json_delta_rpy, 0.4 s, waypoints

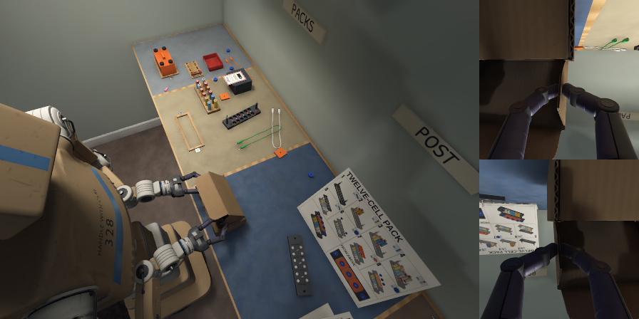R 401 -102 962, 96 15 -23, -15 99 3, 0, tips 0 -8 144, 0 5 145. L 401 89 963, 96 -15 -23, 14 99 -4, 0, tips 0 10 145, 0 -3 145. Base. Camera 319 -335 1869, 24 44 -86, 90 -44 3

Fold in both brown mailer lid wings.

{"right": {"position": {"x": -5.4, "y": 1.0, "z": -15.8}, "rotation": {"roll": 0.2, "pitch": -1.5, "yaw": 0.5}, "thumb": {"thumb_x": 0.0, "thumb_y": 17.0, "thumb_z": -9.0}, "index": {"index_x": 0.0, "index_y": -26.9, "index_z": -16.1}}, "left": {"position": {"x": -5.3, "y": -1.3, "z": -15.9}, "rotation": {"roll": 0.1, "pitch": -1.0, "yaw": -0.5}, "thumb": {"thumb_x": 0.0, "thumb_y": -17.6, "thumb_z": -8.8}, "index": {"index_x": 0.0, "index_y": 25.6, "index_z": -16.4}}, "base": {"forward": 0.1, "left": -0.2, "turn_left": 0.0}}
